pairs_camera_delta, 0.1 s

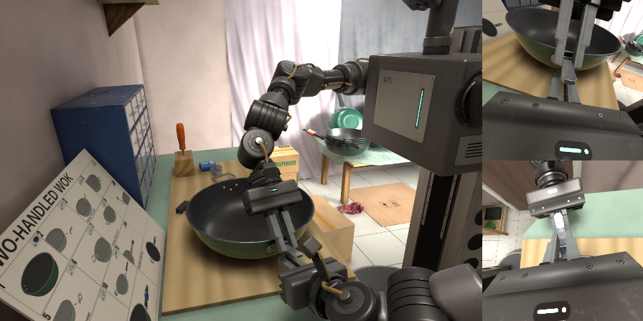R 90 165 582, 28 91 -31, -93 18 -32, 13. L 92 205 601, -34 -6 94, 93 -16 33, 7. Base. Camera 475, -5 -93 -36

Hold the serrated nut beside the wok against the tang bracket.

R: position x=+0 y=+0 z=+0 rotation rx=-0.1 ry=-0.1 rz=+0.1 grip=-13 | L: position x=-6 y=-5 z=+12 rotation rx=+1.7 ry=+0.0 rz=+0.2 grip=-6 | base forward=+0 left=+0 turn_left=+0.0
